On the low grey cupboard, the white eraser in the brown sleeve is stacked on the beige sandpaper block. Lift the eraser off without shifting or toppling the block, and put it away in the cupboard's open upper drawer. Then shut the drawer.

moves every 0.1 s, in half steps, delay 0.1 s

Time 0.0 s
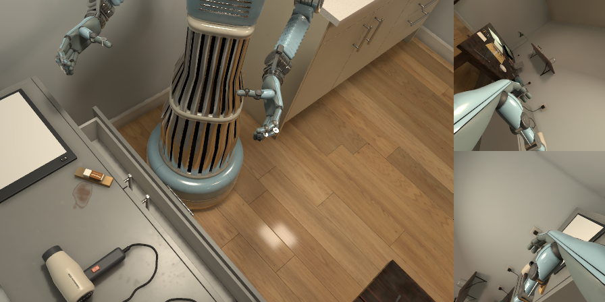C557 R438741478567486427427506432108t516523626i525655627m507655627r489656622l472656603e484717584 L556737437410488459460490591108t516477626i525345627m507345627r489344622l472344603e608726558

hold
Ri499500500m500498500
Ri497500500m499478502r500488503l500497502
Ri494500500m498444491r499453501l502470515
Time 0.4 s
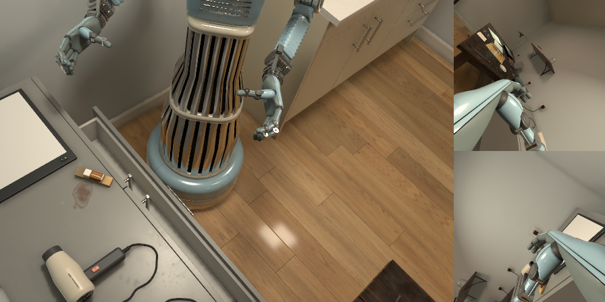C557 R438741478567486427427506432108t516523626i524655627m506648628r489653623l472655604e484717584 L556737437410488459460490591108t516477626i525345627m507345627r489344622l472344603e608726558

Ri493500500m500428471r500422477l507429508
Rm502442455r502427450l509414472
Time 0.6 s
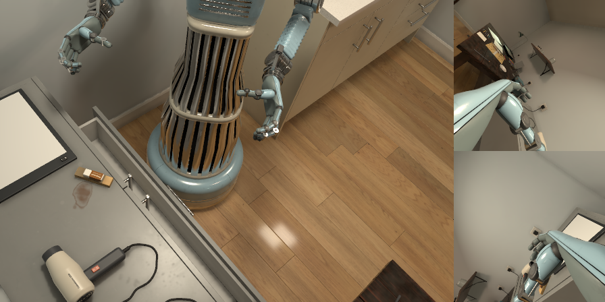C557 R438741478567486427427506432087t516523626i519655627m505598617r488604621l475619618e484717584 L556737437410488459460490591108t516477626i525345627m507345627r489344622l472344603e608726558

Ri497500500r502459454l504443448
Rr501488474l502479459
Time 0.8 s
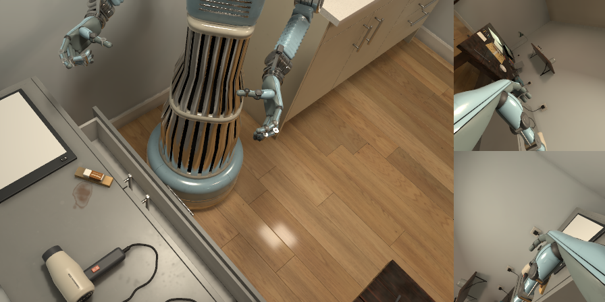C557 R438741478567486427427507432075t516522626i517655627m507571587r490566581l479563584e484717584 L556737437410488459460490591108t516477626i525345627m507345627r489344622l472344603e608726558

Rm500498495r501499495l500498480
Rr501499497
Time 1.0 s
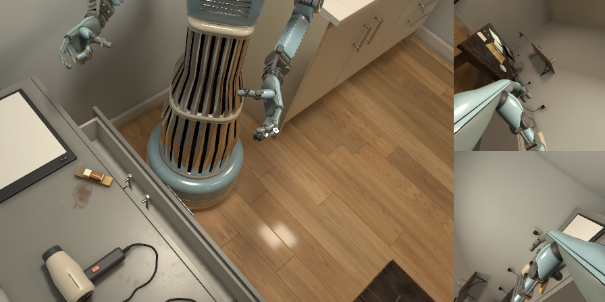C557 R438741478567486427427507432073t516523627i516655627m507569583r490564574l479561568e484717584 L556737437410488459460490591108t516477626i525345627m507345627r489344622l472344603e608726558

R501504496500498503500t500507501i500490500r500499497l501500495
R502516481504496508500t500512500i500488500
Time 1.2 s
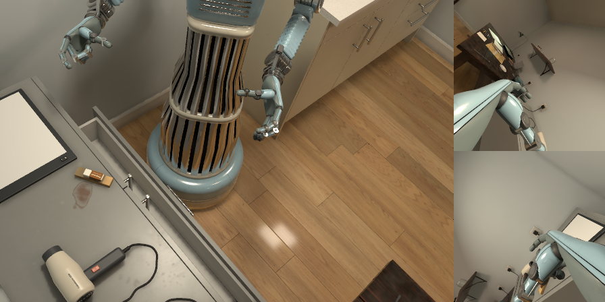C557 R438742478567486427427506432070t516524627i516653627m507569582r491563573l479561564e483718583 L556737437410488459460490591108t516477626i525345627m507345627r489344622l472344603e608726558

R502528466507492513500i500488500r500500499
R503540451509490518500t500511500i500488500
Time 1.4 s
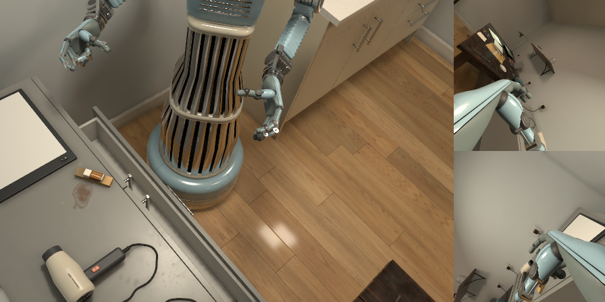C557 R438745474570492429429504430056t516534627i516643627m507569582r490563572l479561563e481719581 L556737437410488459460490591108t516477626i525345627m507345627r489344622l472344603e608726558

R504546441512488523500t500509500i500488500
R503550433514484527500t500507501i500488500
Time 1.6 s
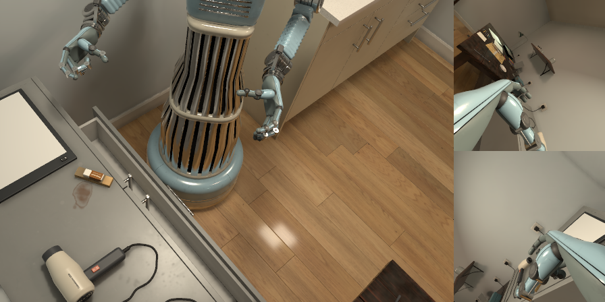C557 R439750468574500432432501426046t516539627i516635627m507569582r491563572l479561563e476722576 L556737437410488459460490591108t516477626i525345627m507345627r489344622l472344603e608726558

R499550428515484530500i500488500
R496548425515484530500i500488500e435516447
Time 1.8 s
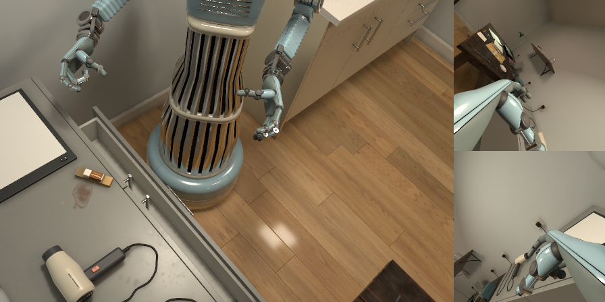C557 R439757460577512438437498422041t516541629i516627627m507569582r491563572l479561563e470725570 L556737437410488459460490591108t516477626i525345627m507345627r489344622l472344603e608726558

R494544425515484530500t500504498i500489500
R491540426517484529500t500506500i500495500
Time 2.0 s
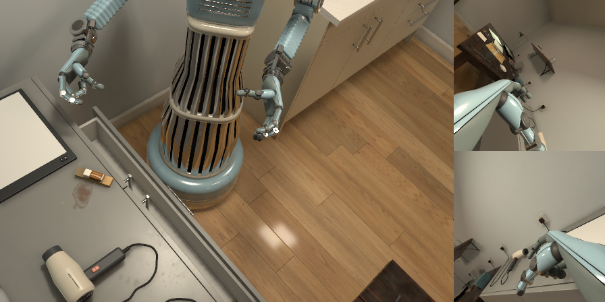C557 R439762452579523444443495418035t516543628i516620627m507569582r491563572l479561563e463727564 L556737437410488459460490591108t516477626i525345627m507345627r489344622l472344603e608726558

R488536423517484529500t500511500i500496500
R486532422517484529500t500512500i500498500
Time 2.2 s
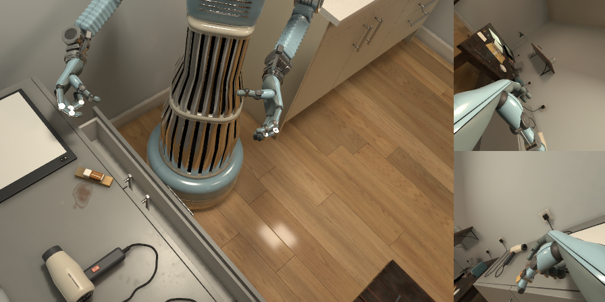C557 R437767444579535451449494414030t516547628i516618627m507569582r491563572l479561563e456727557 L556737437410488459460490591108t516477626i525345627m507345627r489344622l472344603e608726558

R483528422516486528500t500512499
R481524425514486527500t499500500i500499500
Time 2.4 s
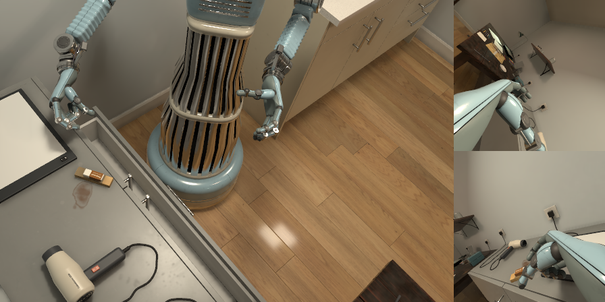C557 R436771435578546458455494411021t517555628i516616627m507570582r491563572l479561563e449726549 L556737437410488459460490591108t516477626i525345627m507345627r489344622l472344603e608726558

R480518430514488527500t499500500i500497500m500499497r500500498l501500498e443480431
R480514435514488524500t499502500i500499500m500499500r499500500l501500500
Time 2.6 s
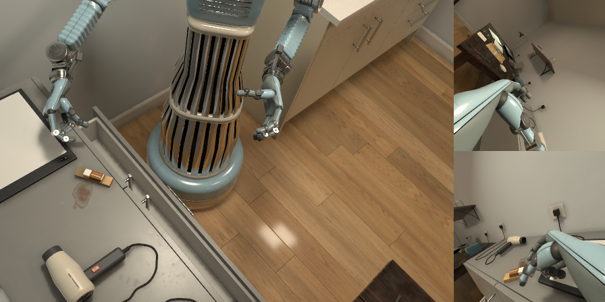C557 R433774427575556465461495408022t517554628i516615627m507569581r491563571l479561562e443725540 L556737437410488459460490591108t516477626i525345627m507345627r489344622l472344603e608726558

R480512442512490523500i500498500m500499498r500500499l501500499
R482510446512490520500t500504500m501499496r500500497l501500497
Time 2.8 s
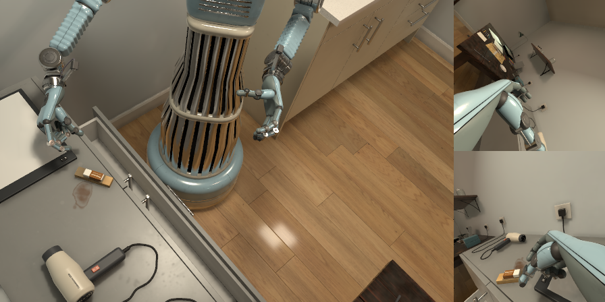C557 R431775421571563471465496406019t517557628i516614627m507569581r491563571l479561562e439722533 L556737437410488459460490591108t516477626i525345627m507345627r489344622l472344603e608726558

R482506452509490518500t499502500i500502500m501500500r500500501l501500501
R483504458509492515500t499504499
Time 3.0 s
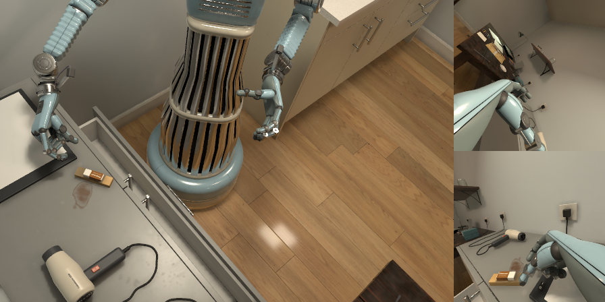C557 R429776416568569476469497405018t517558628i516614627m507570581r491563570l480561561e436721526 L556737437410488459460490591108t516477626i525345627m507345627r489344622l472344603e608726558

R485504465507494513500t499500500i501500500m500499500r500500501l500500502
R488502470506496512500t499501500i500498500m500498497r500500497l500500498
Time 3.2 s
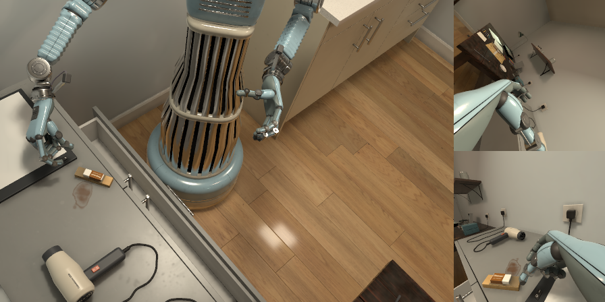C557 R427777412565573480472498404018t517559627i516616627m507570581r491563572l479561563e435719520 L556737437410488459460490591108t516477626i525345627m507345627r489344622l472344603e608726558

R490502477505496509500i500499500m500499500r499500500l501500500
R491502482505498507500t499503500i500499500m500499498r500500499l501500499
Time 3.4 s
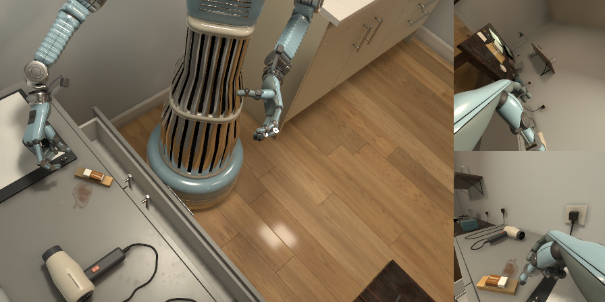C557 R426778409563576482473499404017t517558628i516614627m507570581r491563570l479561561e434718517 L556737437410488459460490591108t516477626i525345627m507345627r489344622l472344603e608726558

R494500488503498505500m500499496r500500497l501500497
hold
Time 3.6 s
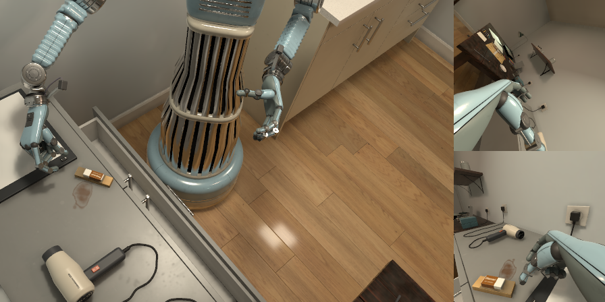C557 R425778408562577484474500403016t517560628i517614627m507570581r491563570l479561561e433717515 L556737437410488459460490591108t516477626i525345627m507345627r489344622l472344603e608726558

R500500500m501499496r500500496l501500497
Rt499502499i500502500m501499501r500500503l500500502
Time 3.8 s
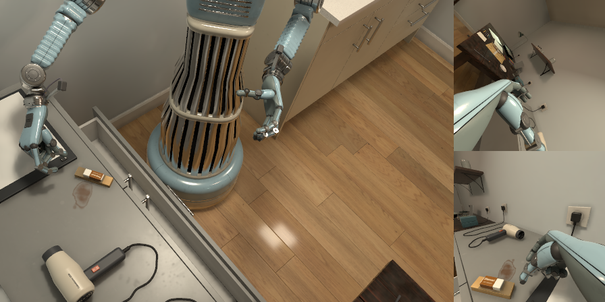C557 R425778408561577484474500403015t517560628i517614627m507570580r491562567l479561559e433717515 L556737437410488459460490591108t516477626i525345627m507345627r489344622l472344603e608726558

R500500500r499500503l501499504
Rm500499501
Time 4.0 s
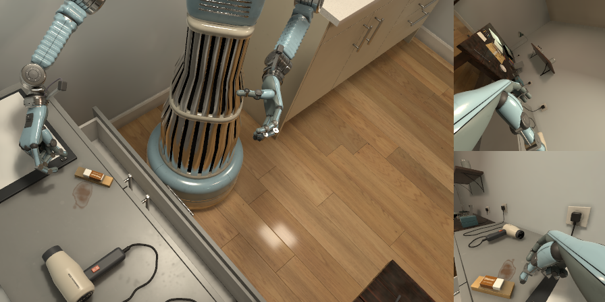C557 R425778408561577484474500403015t517561627i517615627m507570581r491562570l479560561e433717515 L556737437410488459460490591108t516477626i525345627m507345627r489344622l472344603e608726558

Rr500501502l501500502
R507502501r500501501
R523506500
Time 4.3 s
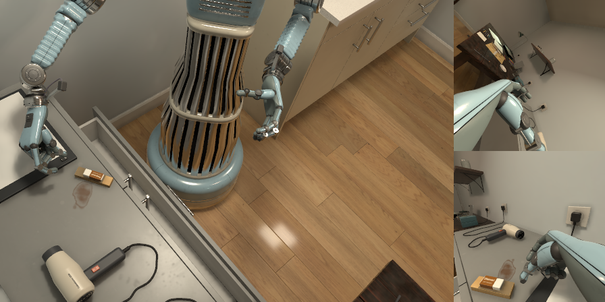C557 R425778408561577484474500403015t517561627i517616627m507570581r491563571l479560562e434717515 L556737437410488459460490591108t516477626i525345627m507345627r489344622l472344603e608726558

R538512500
R551518500
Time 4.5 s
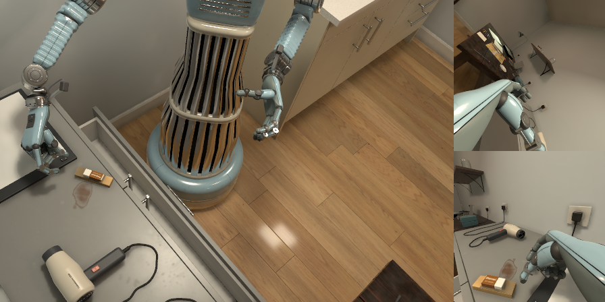C557 R428779408561577484474500403015t517561627i517616627m507570581r491563572l479560563e434718516 L556737437410488459460490591108t516477626i525345627m507345627r489344622l472344603e608726558

R556520501e511512514
R551522500e511512509
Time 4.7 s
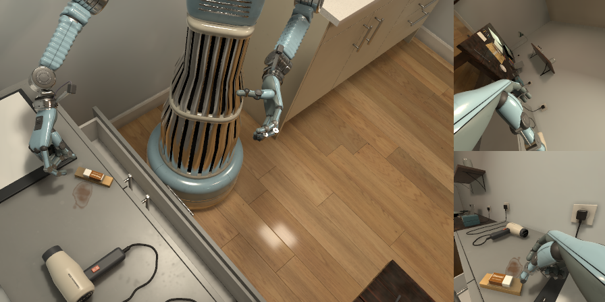C557 R434781408561577484474500403015t517561627i517616627m507570581r491563572l479560563e436719517 L556737437410488459460490591108t516477626i525345627m507345627r489344622l472344603e608726558

R544522500e516514503
R538524497498500499500e520514498
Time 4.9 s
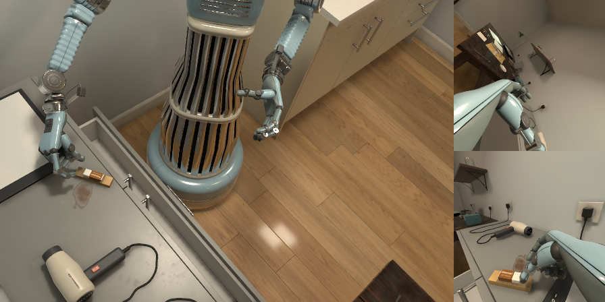C557 R439784408561577484474500403015t517561627i517616627m507570581r491563572l479560563e438721518 L556737437410488459460490591108t516477626i525345627m507345627r489344622l472344603e608726558

R531522497e519512492
R524520496e518512491
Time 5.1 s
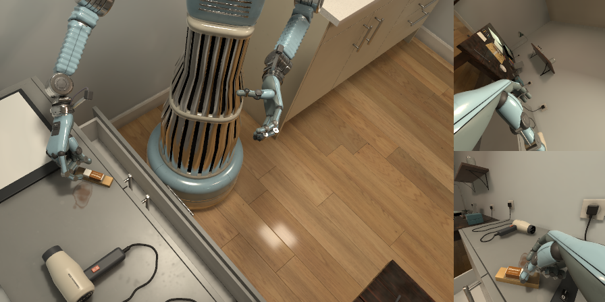C557 R443786407562577483474500403015t517561627i517616627m507570581r491563572l479560563e440722517 L556737437410488459460490591108t516477626i525345627m507345627r489344622l472344603e608726558

R517518495
R513516497
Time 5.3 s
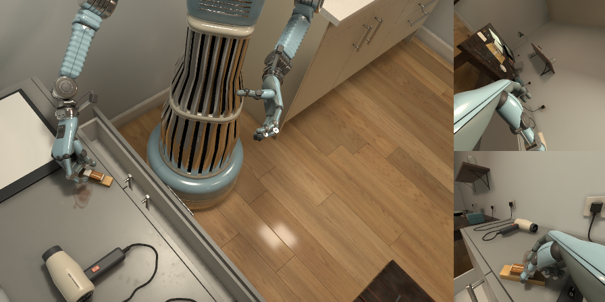C557 R446788407562577483474500403015t517561627i517616627m507570581r491563572l479560563e442724516 L556737437410488459460490591108t516477626i525345627m507345627r489344622l472344603e608726558

R507510498
hold
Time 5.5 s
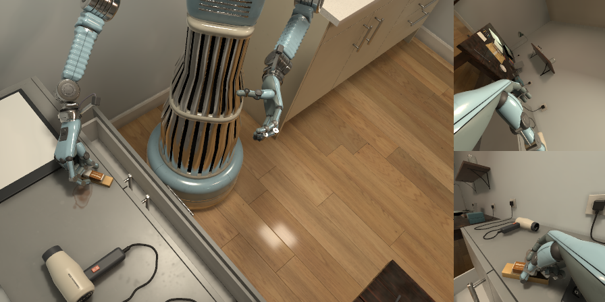C557 R447790407562577483474500403015t517561627i517616627m507570581r491563572l479560563e443724516 L556737437410488459460490591108t516477626i525345627m507345627r489344622l472344603e608726558

hold
hold
